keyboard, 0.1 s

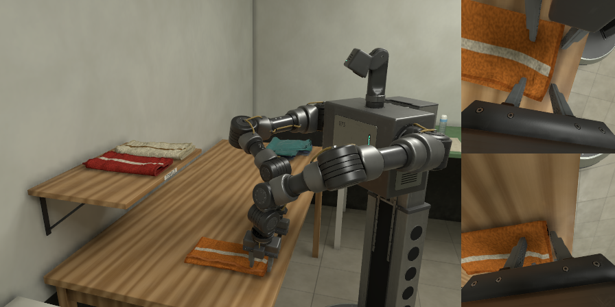R 114 738 1194, -17 97 -20, 94 10 -31, 47. L 84 738 1108, -2 96 27, 94 10 -31, 47. Base. Camera 765, -1 31 95, 100 2 0

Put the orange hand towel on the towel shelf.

R> f4 L> f4
